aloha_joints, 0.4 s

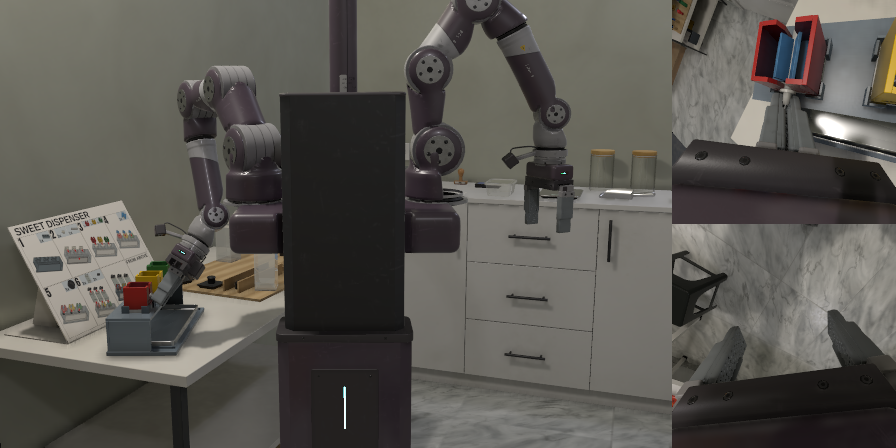R joints 91 -7 29 130 0 28 -25, 54 -417 298, 0 0 -100, 92 40 0, 94. L joints 35 39 49 112 -105 43 -20, 130 418 115, -44 50 -75, 87 2 -49, 6. Torso joints 790. Base. Camera -1496 -21 592, 98 3 -19, 2 -100 -1
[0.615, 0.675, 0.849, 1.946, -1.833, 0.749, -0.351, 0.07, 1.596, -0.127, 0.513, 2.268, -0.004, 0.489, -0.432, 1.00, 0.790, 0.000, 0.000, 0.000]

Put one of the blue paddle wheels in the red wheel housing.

[0.616, 0.675, 0.850, 1.945, -1.836, 0.748, -0.350, 0.29, 1.596, -0.127, 0.513, 2.268, -0.004, 0.489, -0.432, 1.00, 0.790, 0.000, 0.000, 0.000]
